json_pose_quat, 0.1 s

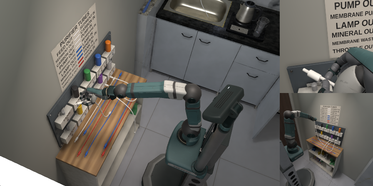R 653 209 1277, 41 64 -65, 89 -43 13, 0, tips 19 42 106, 19 56 107, 6 45 63. Base. Camera 115 889 2517, 18 -57 -80, -92 -38 6
{"arm": {"position": [0.653, 0.209, 1.277], "rotation": [0.168, -0.756, -0.505, -0.381], "gripper": 0.000, "thumb": [0.019, 0.042, 0.106], "index": [0.019, 0.056, 0.107], "middle": [0.006, 0.045, 0.063]}, "base": [0.000, 0.000, 0.000]}

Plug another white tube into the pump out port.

{"arm": {"position": [0.648, 0.171, 1.333], "rotation": [0.185, -0.780, -0.450, -0.394], "thumb": [0.020, 0.058, 0.095], "index": [0.022, 0.042, 0.098]}}
